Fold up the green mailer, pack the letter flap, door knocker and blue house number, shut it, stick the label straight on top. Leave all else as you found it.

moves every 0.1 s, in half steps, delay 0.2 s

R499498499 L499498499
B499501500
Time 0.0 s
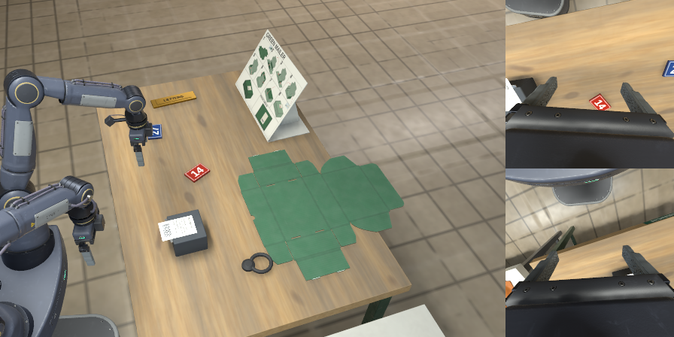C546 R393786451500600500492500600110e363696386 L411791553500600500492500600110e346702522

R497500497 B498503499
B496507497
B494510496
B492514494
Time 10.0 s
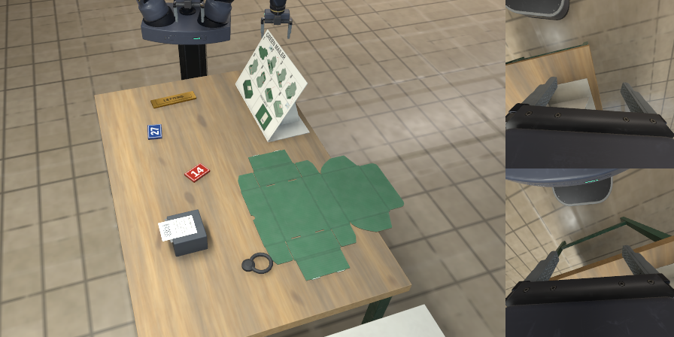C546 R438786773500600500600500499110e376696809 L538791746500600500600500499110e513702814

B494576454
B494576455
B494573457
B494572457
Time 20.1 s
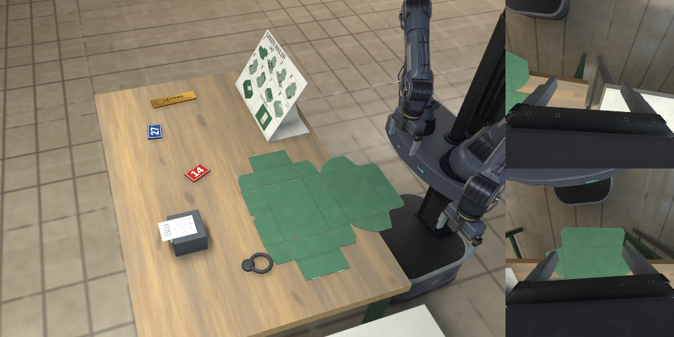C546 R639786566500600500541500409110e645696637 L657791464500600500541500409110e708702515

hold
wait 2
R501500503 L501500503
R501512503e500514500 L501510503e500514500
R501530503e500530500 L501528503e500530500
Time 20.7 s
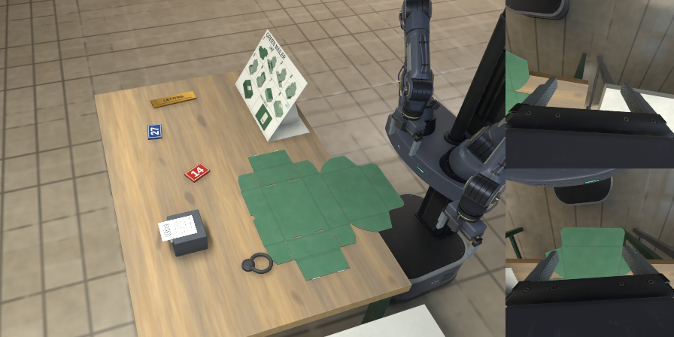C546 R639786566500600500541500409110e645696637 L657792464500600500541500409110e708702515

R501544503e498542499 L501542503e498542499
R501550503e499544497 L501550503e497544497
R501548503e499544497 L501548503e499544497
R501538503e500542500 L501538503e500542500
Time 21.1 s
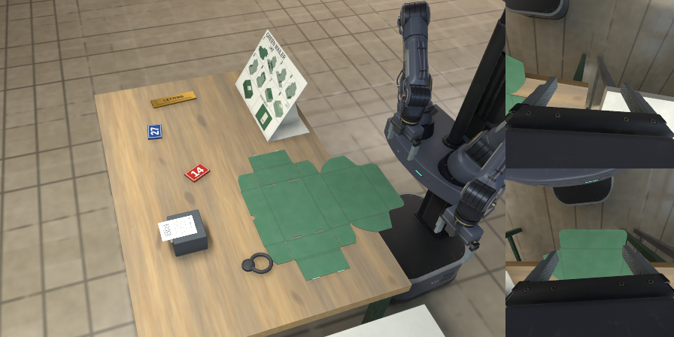C546 R639795566500600501541500409110e645703636 L657800464500600500541500409110e707709515

R501524503e502538505 L501522503e503536503
hold
hold
hold
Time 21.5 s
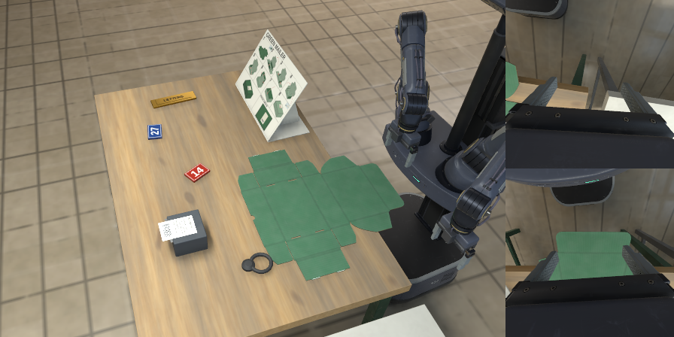C546 R639801566500600500541500409110e645710637 L657806464500600500541500409110e708716515

hold
hold
R455512517500524500460 L448508503490520502460
R409524531500550500460 L395516503480542506460
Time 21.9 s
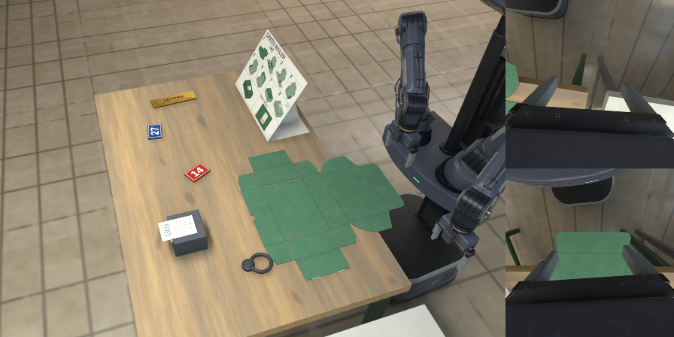C546 R639800566500600500541500409110e645710637 L657806464500600500541500409110e708716515

R385530540500562500460 L368520506475552506460
R387530541500562500500 L368518506474552508460
R390530538499562502460 L370518505474552508460
R390530538499562502460 L368516506474554508460
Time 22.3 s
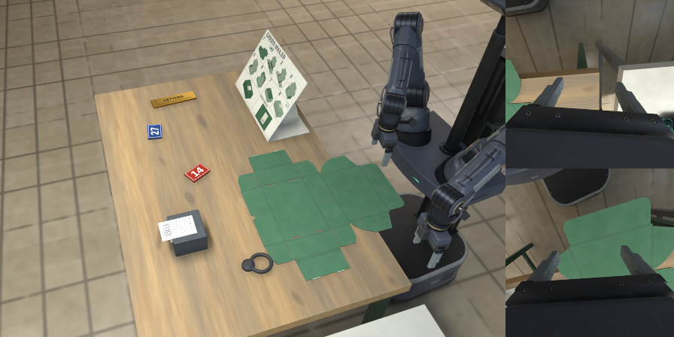C546 R618806573501600501503501400090e641711638 L633810464494599486510487401074e697719511

R388530539499562502460 L365518507474554508460
R390528538499560502460 L368516506474552508460
R390528538499560502460 L370516507474552508460
R389528537499562502460 L367516508474552508500
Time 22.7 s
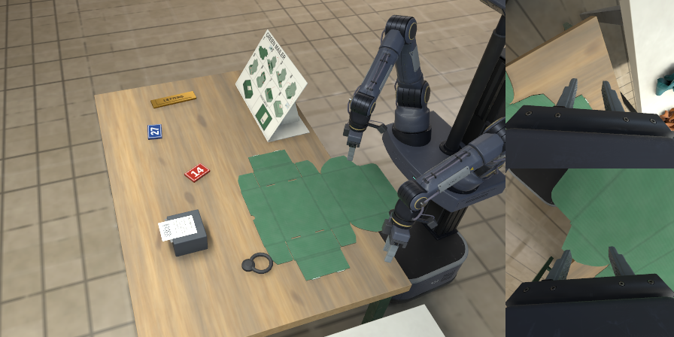C546 R595813580501600500459500409049e634714635 L605814465481595474474469408027e682726509

R388530539500562500466 L364516509474552508500
R388530539502562501500 L364516509474554508500
R390528538501560503500 L369516509476552509500
R396532536499558502500 L369516509476552509500
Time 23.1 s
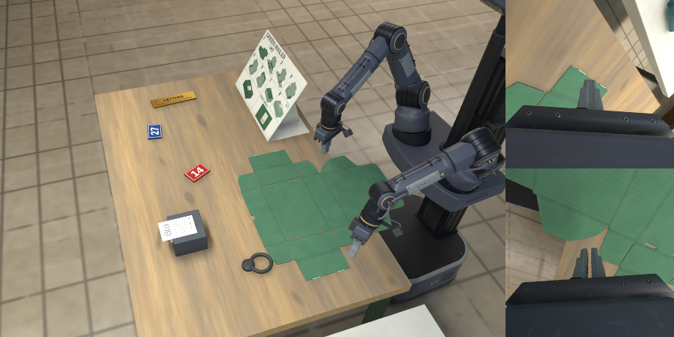C546 R571819588501600500423501436000e624721630 L577818467466588468445453431000e667736507

R412550528499548502500 L366516510474552508500
R437564518499534502500 L371520509474552508500
R469546506499518502500 L397540510480542506500
R490516502 L428556509487530505500
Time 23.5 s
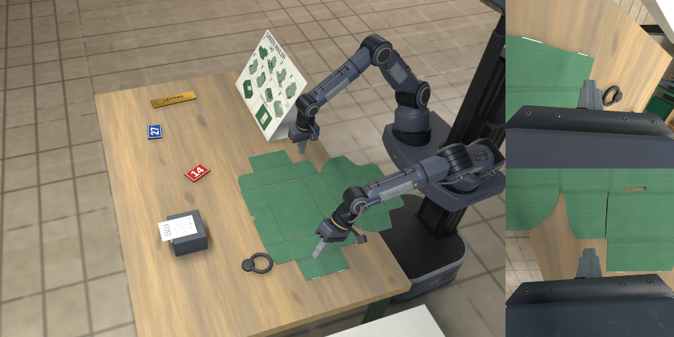C546 R553829594500600500406500466000e613731625 L550822469450581469428441463000e653753506

L463542505492518503500
L489514500
R504498502
hold
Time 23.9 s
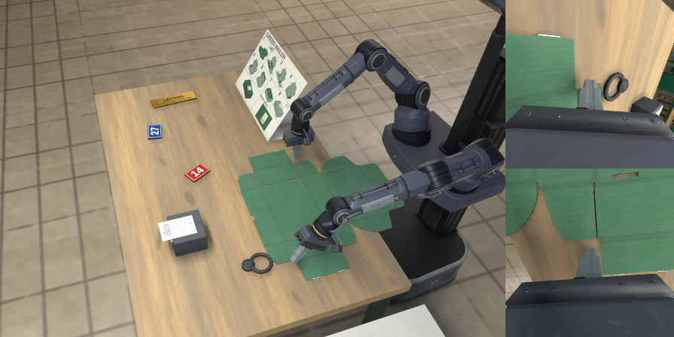C546 R551831594500600500405500469000e612733625 L540830469444578472424438478000e647765507

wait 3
L503496503
R504498502
hold
hold
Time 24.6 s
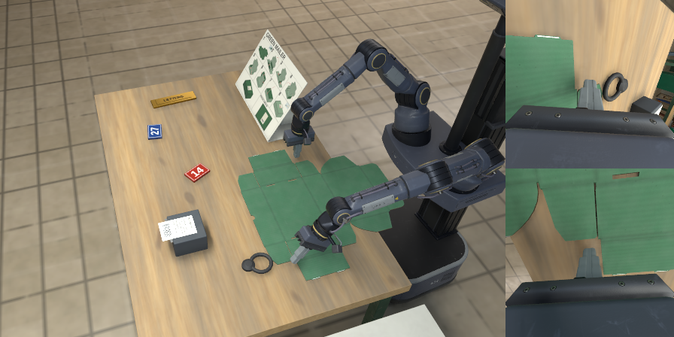C546 R551831594500600500405500468000e612732625 L540830470444578472425438478000e647764507

hold
R497520497500498500500 L503518499501498498500
R494536493 L505536498503498497500
R494532493 L503532497
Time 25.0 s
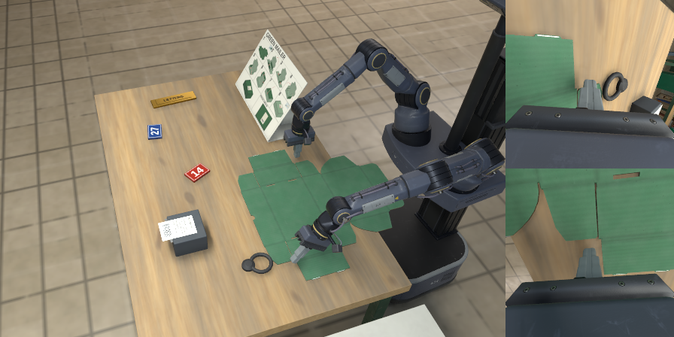C546 R551832594500600500405500468000e612733624 L540831470444578472424438478000e646765507

L503510499501500498500
L503508499
hold
hold
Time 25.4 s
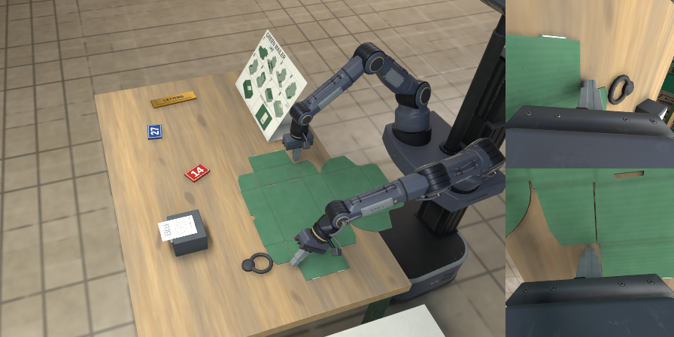C546 R551835593500600500405500468000e610735623 L541834469445579473424440477000e645768507

R495504491 L506504507501500498500
R491500485499498502500 L512502512502500495500
R488500483498494505500 L526502510507496494500
R485498489496488509500 L544502505510490493500
R477498492494480513500 L569502498512482492500
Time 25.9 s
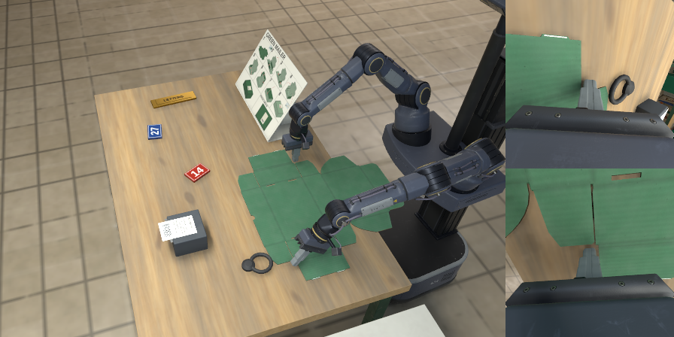C546 R549835592500600500406500467000e610736622 L542834470447580473423441476000e647766506

R469498490496474514500 L583504496515476491500
R466498487496472514500 L592504496516474494500
R467498485497472512500 L593506498516474494500
R467498481499470513500 L593506503516474494500
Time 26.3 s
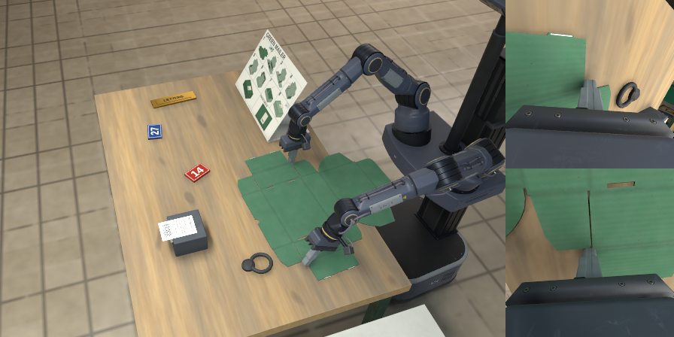C546 R544835589493600497412492453000e608737623 L555834470453584474425447460000e655754503

R469498477499470513500 L592506506517474492500
R469498473499472513500 L591506508517474492500
R469498471498472514500 L592506511516472494500
R471500467498472514500 L587506515516472494500e542464499
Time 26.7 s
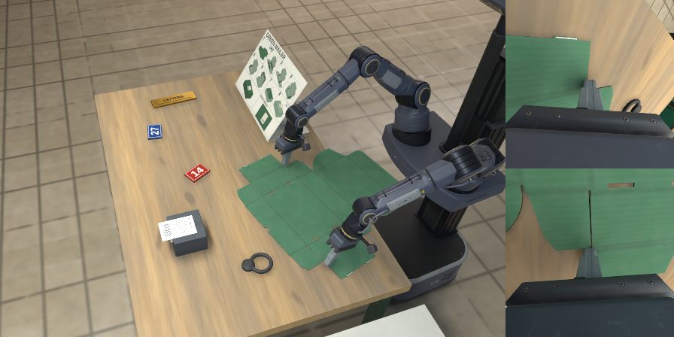C546 R538835585486599493425485436000e606740623 L573834470460588476433454442000e664743503

R473500463499472513500 L586506519516472494500
R472500459501472513500 L585506521516472494500
R476500456501472513500 L586504524514472493500
R480500456501472513500 L583504529514474493500
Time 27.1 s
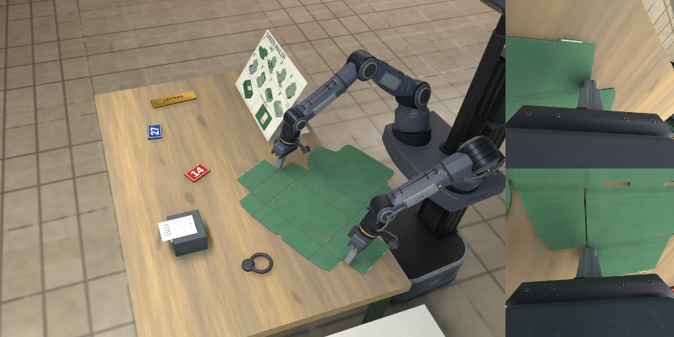C546 R531834578478597489441478422000e604744621 L590834473467592478445462425000e673735504

R481500454501472513500 L580504532514472493500
R485500451501474513500 L577504533514472493500
R487500450502474514500 L574502536514472493500
R486500448502472514500 L574502540514472493500
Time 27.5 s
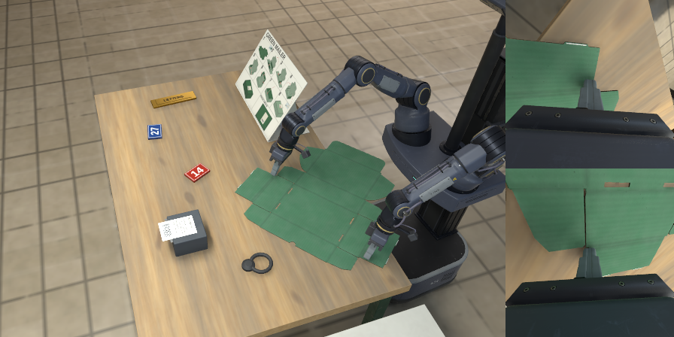C546 R527834569472595485460474412000e603748618 L606834479474595481460471413000e681727507

R489502447501472513500 L571502543513472495500
R492502446501474513500 L567502546513472495500
R496502446502474514500 L564502547513472495500
R499502445502472514500 L559502549511472494500
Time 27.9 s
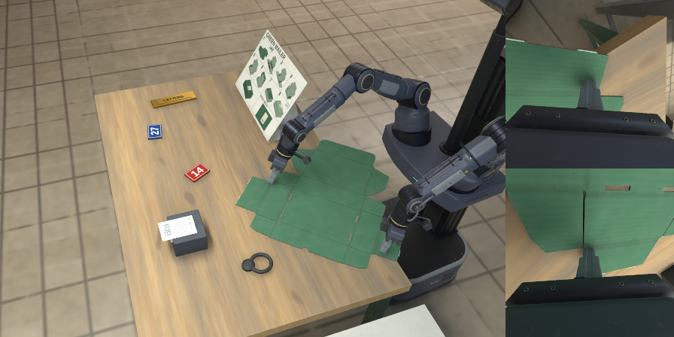C546 R524834558466592480481472406000e602752613 L621834487481597485478481404000e688722511

R501502445501472513500 L557502552511472494500
R501502444501472513500 L553502557511470494500
R503502440502472514500 L550502560511470494500
R506504439504472515500 L544502562510470493500
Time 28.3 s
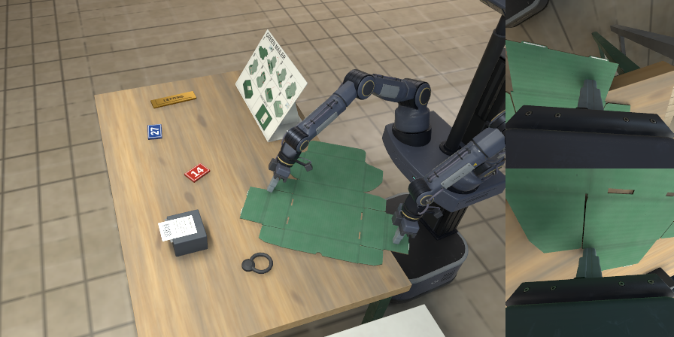C546 R523834546462589474502473404000e602756609 L633835497487599490497490401000e692718515

R508504440504472515500 L543502566510468493500
R510504439502472514500 L538500570510468492500
R513504438502472514500 L532500569510468492500
R510504450501476513500 L521500556509474491500
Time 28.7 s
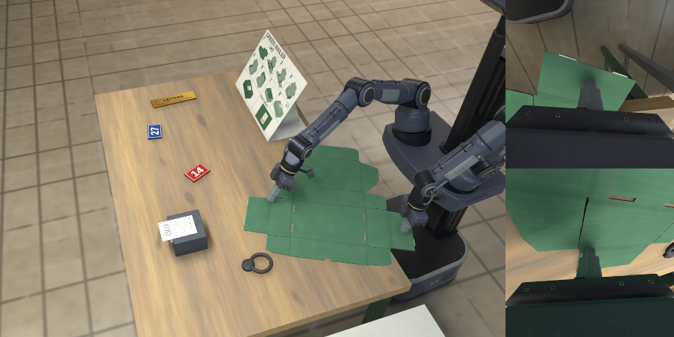C546 R524833534458585469525478406000e603761603 L643835510493600495520497402000e695715520

R508504464499482513500 L514500542506482492500
R501500483499490508500 L512496523502490495500
R501490498498496504500 L508486506
R518466513500500500500 L484462491499500502500
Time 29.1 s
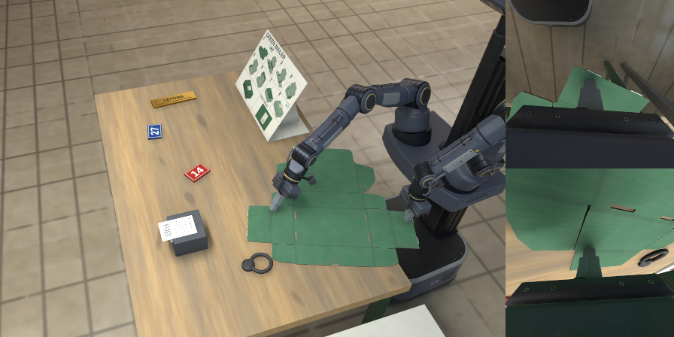C546 R525833525456581463541481411000e604764601 L647835520500600500536500407000e695714522

R547442523504502495500 L454444481497500507500
R585450536509500491500 L416454466494500513500
R613480547511500485500e539406535 L388480456493500516500
R627498553515500482500 L372496448492500518500
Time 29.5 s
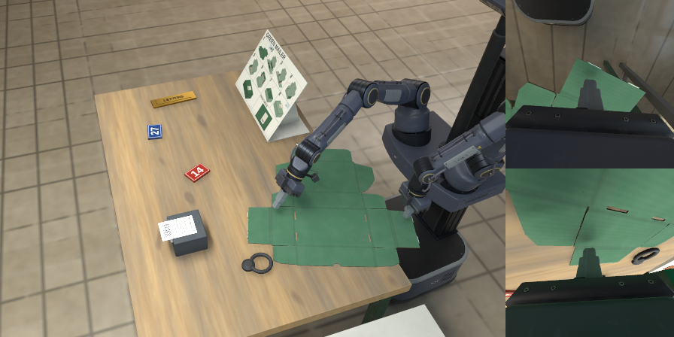C546 R531826527457583464541482410000e609750604 L641827518497600498537499407000e697713523

R627500553515500481500 L374496449492500518500
R630498552515500481500 L375496450491500520500
R631500555515500482500 L374496449491500520500
R631500555515500482500 L374496449491500520500
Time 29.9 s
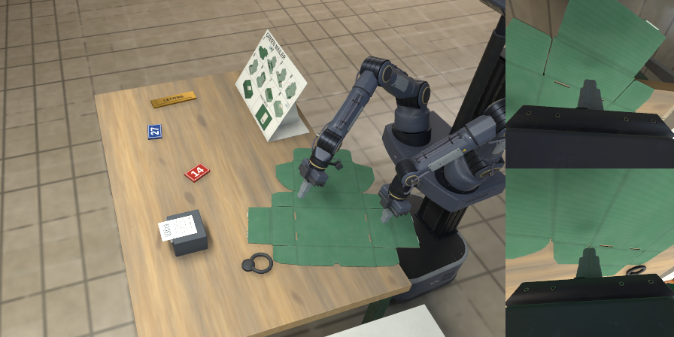C546 R557825538467590472539486409000e618733611 L615826507485599493537499407000e682719520

R629498554515502481500 L372494448491500520500
R631498555517502481500 L369494449491502520500
R629498554517500481500 L372494448491500520500
R631498555515500481500 L372496448491500520500
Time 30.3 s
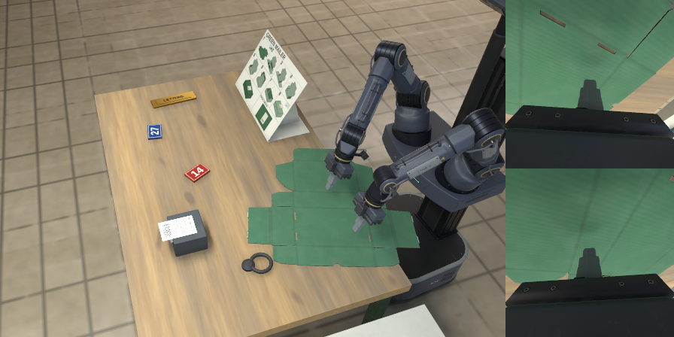C546 R584825548478596482538491408000e629723616 L588825496472595487537499407000e668728517

R631498555515500481500 L372494448488500521500
R627498553515500482500 L374494449488500521500
R626502551515500482500 L377498451491500520500
R606524542514500484500 L399524461493500515500
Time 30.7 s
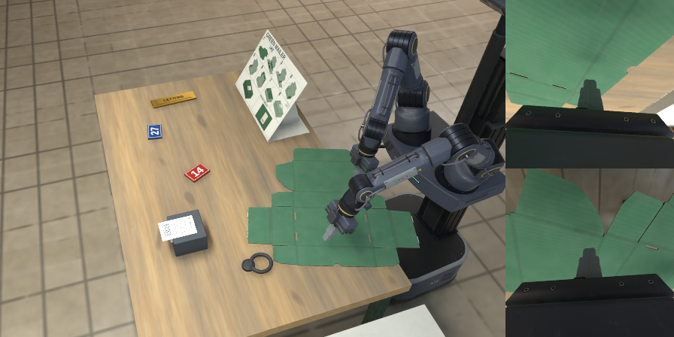C546 R610825559490599492537496407000e637716622 L562824486460590481537497407000e653743516

R575546528509502489500 L428544474
R540538514505502494500 L461538489
R517514506 L486516496
hold
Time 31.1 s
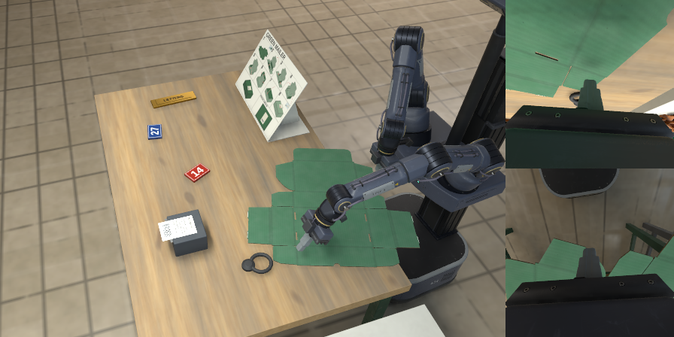C546 R629831567499600500536500407000e640716620 L543830479453586479537497407000e642761515

hold
R465480491497502503500 L533482504502504496500
R427466478492506507500 L568466505502508490500
R398470469489510510500 L600468506503512484500
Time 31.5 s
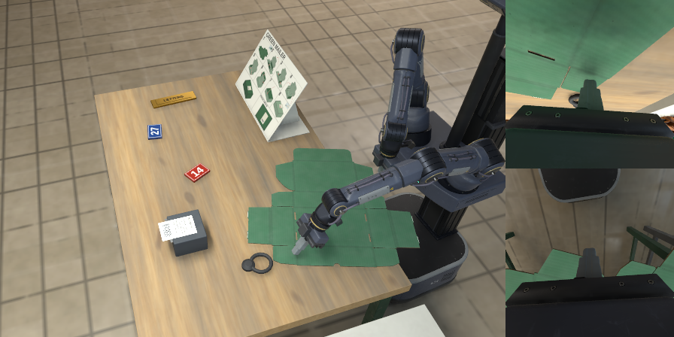C546 R630832567500600500536500407000e640716620 L543831478453586479537497407000e644759515

R381486466488512512500 L617488509505514480500e570430470
R372494464485512513500 L626498509505514478500
R370496463484512515500 L630498509506514476500
R372494464484514515500 L631496511506516476500
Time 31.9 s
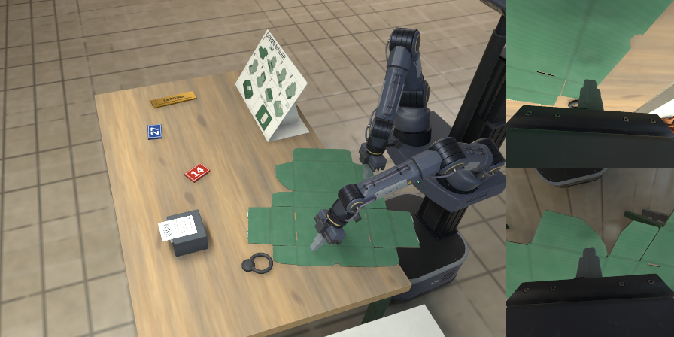C546 R607827560492599492530495405000e634719620 L563826479461591484529496404000e658743510

R372494462484514515500e451536482 L629496510505516478500
R368494462484514515500 L632498509505516478500
R372494464485512513500 L629498510506514476500
R374494463484512515500 L627498509506514476500
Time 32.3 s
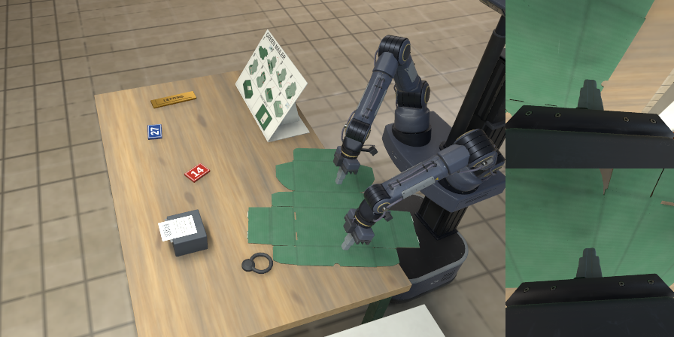C546 R580826552482597483521487403000e624726616 L590825481474596491518496402000e674732507

R372494462484512515500 L629496510506516476500
R370492463484512515500 L632496509506516476500
R372492464484512515500 L623500510505514478500
R372492464484514515500 L599522510504512482500
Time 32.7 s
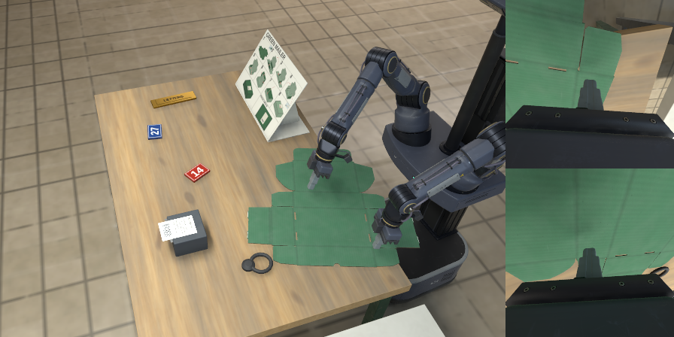C546 R554825544471593476514480403000e615737611 L616825482489599497507498400000e687725508

R374498463484514515500 L570544510504508486500
R400522468487510509500 L535538505501504492500
R430544475491506505500
R465536486496504505500
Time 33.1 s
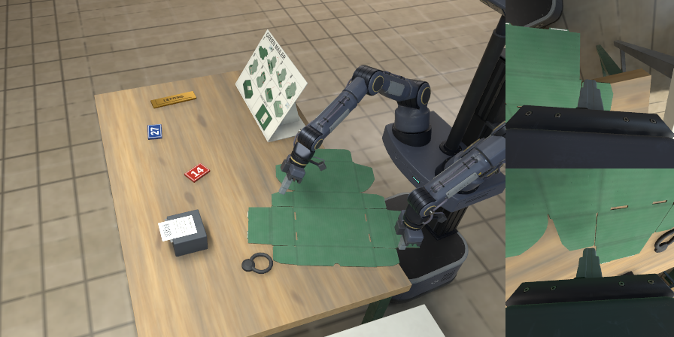C546 R528824536460587470508471405000e605755605 L634831484499600500500500400000e691723507

R489514495
L503498503
R502498501
L501498503
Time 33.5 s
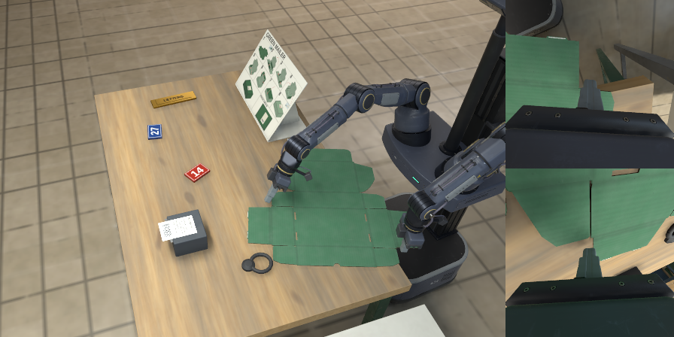C546 R521830534458585469506469405000e603763602 L634832484500600500499500400000e691723507

hold
R504500502 L501500503
R504512500 L500516504
R503524497497498501500 L499530508
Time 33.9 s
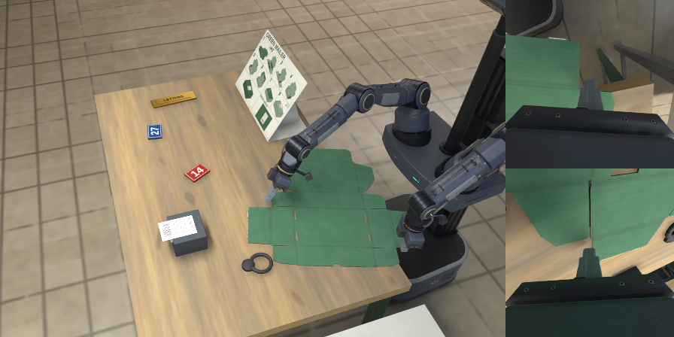C546 R521830533458585469506469405000e603763602 L635832484500600500499500400000e691723507

R507520494498498499500 L492524512
R512508492 L490508517500498500500
R515500491501496503500 L502498525500496500500
R511500496502492505500 L517498536500492500500
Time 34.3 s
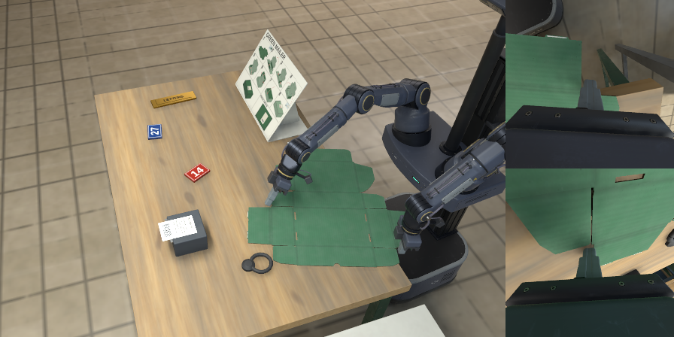C546 R522834532458585468507468405000e603764602 L633836486500600500500500400000e688725507

R512500497501488507500 L529498553500486500500
R513500495502484510500 L537500569500480500500
R517500492504480511500 L541502578500478500500
R517500488506480511500 L540502582500476500500
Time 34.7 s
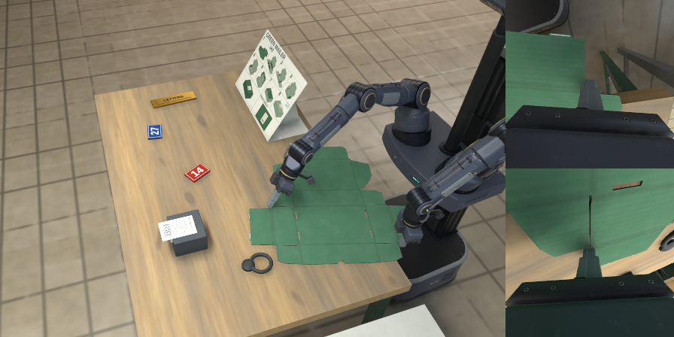C546 R523834531456583466516470406000e604761602 L638836496500600500509500400000e691721511

R515500482506478511500 L534500579500474500500
R512500473506476511500 L529498581500474500500
R509500465508474512500 L524498583502470501500
R507500459507474514500 L518498581502470501500
